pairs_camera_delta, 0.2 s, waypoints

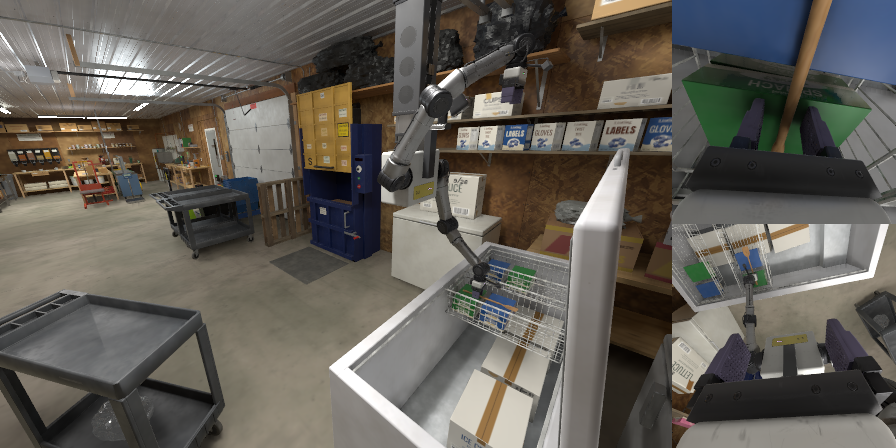R 676 -478 1008, 4 95 32, -73 24 -63, 94. L 873 434 1616, 4 95 32, -72 25 -65, 46. Base. Camera 1072, -4 -95 -32

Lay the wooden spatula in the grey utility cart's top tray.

R: position x=+0 y=+0 z=+0 | L: position x=+0 y=-1 z=+0 grip=-40
